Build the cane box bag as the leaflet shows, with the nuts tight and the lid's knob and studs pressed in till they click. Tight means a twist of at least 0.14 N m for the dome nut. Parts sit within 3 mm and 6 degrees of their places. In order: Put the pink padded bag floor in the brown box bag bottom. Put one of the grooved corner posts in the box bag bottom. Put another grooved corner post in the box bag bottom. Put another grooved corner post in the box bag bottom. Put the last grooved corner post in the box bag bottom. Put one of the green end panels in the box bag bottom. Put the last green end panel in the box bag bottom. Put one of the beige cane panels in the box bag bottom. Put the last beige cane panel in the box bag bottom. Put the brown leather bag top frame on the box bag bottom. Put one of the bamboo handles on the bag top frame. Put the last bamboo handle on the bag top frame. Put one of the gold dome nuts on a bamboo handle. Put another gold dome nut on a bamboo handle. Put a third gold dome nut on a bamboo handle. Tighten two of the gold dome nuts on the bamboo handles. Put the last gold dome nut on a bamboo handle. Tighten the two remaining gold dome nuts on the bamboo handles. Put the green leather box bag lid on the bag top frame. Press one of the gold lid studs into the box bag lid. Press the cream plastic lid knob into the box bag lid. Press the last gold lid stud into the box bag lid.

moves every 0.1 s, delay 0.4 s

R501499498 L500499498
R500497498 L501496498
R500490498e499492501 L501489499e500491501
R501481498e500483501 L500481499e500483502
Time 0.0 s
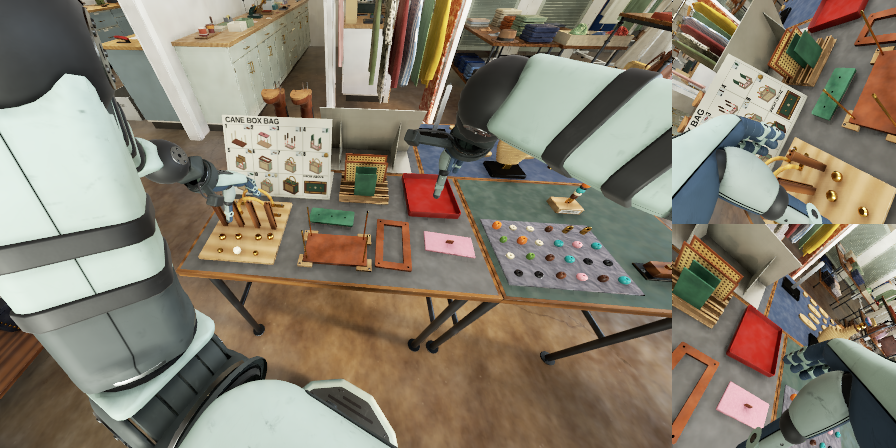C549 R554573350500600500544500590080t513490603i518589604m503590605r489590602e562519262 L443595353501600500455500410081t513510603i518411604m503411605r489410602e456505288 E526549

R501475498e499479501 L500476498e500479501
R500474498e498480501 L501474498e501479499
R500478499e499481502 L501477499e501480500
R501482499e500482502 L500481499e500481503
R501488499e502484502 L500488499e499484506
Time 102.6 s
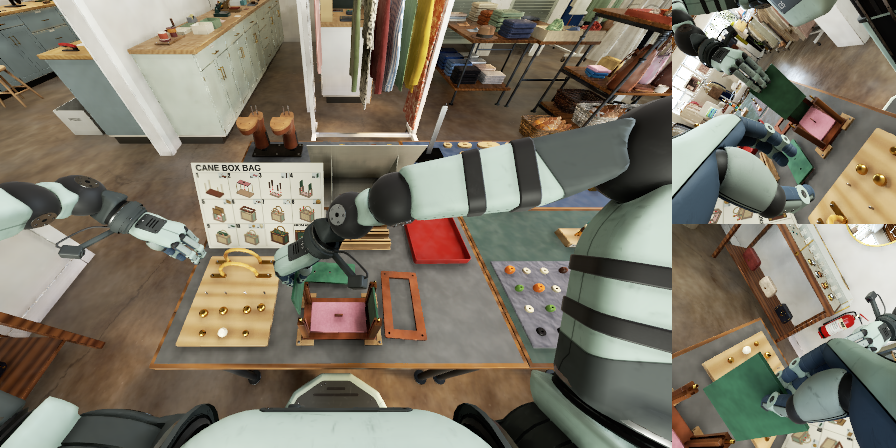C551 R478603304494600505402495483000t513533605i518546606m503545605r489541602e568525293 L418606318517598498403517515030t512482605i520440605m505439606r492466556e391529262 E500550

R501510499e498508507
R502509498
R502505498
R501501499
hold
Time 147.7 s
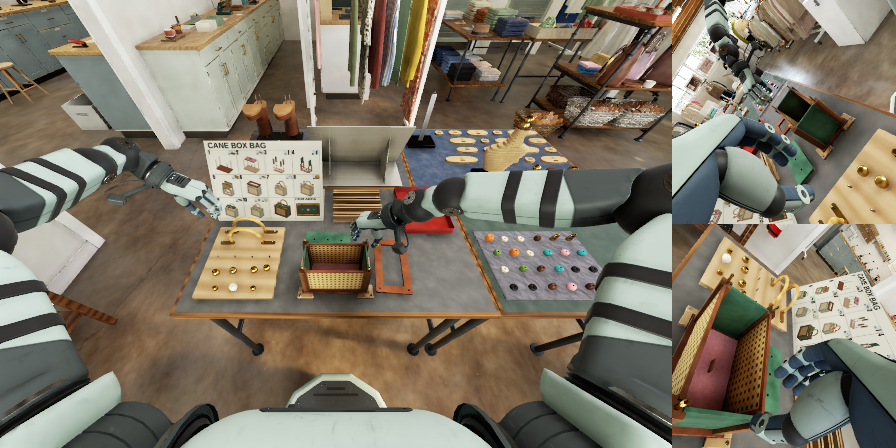C551 R520624344498600499411498545040t513513604i518566606m503565605r489566603e589541294 L417606351517598498403517514030t512482605i520440605m505439606r492466556e396547287 E500550

R512500507500485500500
R504500502500495500500
R501500498
hold
hold
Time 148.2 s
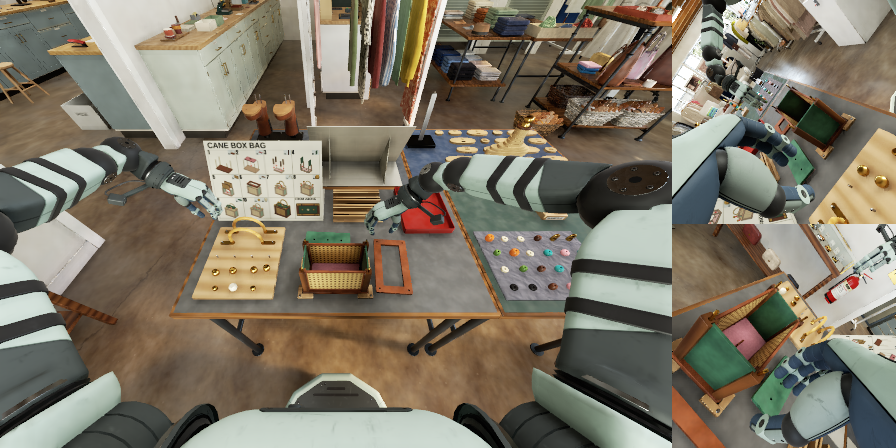C551 R532625353500600499400500494040t513513604i518566606m503565605r489566603e585544298 L417606351517598498403517514030t512482605i520440605m505439606r492466556e396547287 E500550

Rt500498501i500504501m500502501r500499499
Rt500491501i501511501m500508501r500489495
Rt500483500i501517500m501516501r501474481
Rt500480499i502517499m502521500r502471465
Rt500484498m502517499r502479463
Ri501507498r501492474
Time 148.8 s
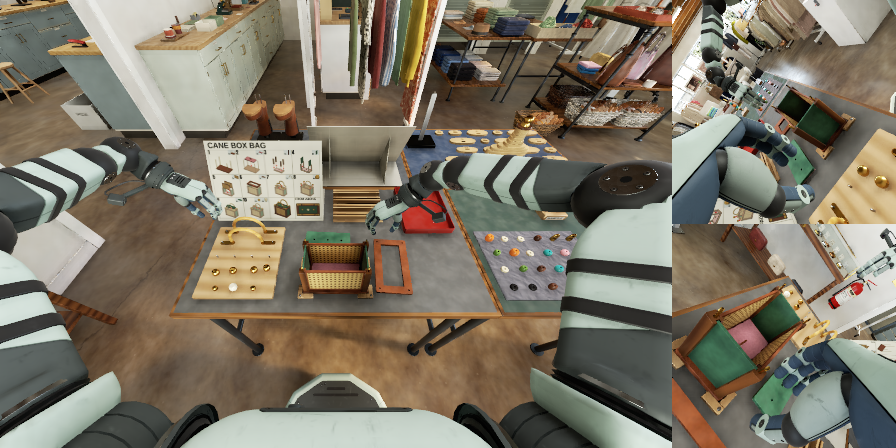C551 R532625353500600499400500493041t513512604i518566606m503565605r489566602e584545299 L417606351517598498403517514030t512482605i520440605m505439606r492466556e396547287 E500550

hold
Rr500499494
R501500498500502500500r500501496
R505503492500513500500i500501500r500501497
R508508485501526500500
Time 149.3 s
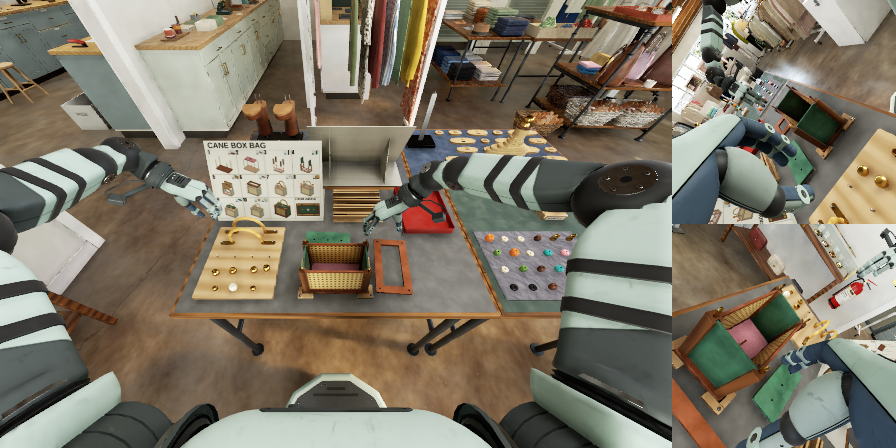C551 R532625353500600499400500493080t512490603i520587605m505588605r491533562e584545299 L417606351517598498403517514030t512482605i520440605m505439606r492466556e396547287 E500550

R510514481501532500500e533506481
R511518481500532500500
R510521482500532500500
R509522483500533499500
R509522483501532499500
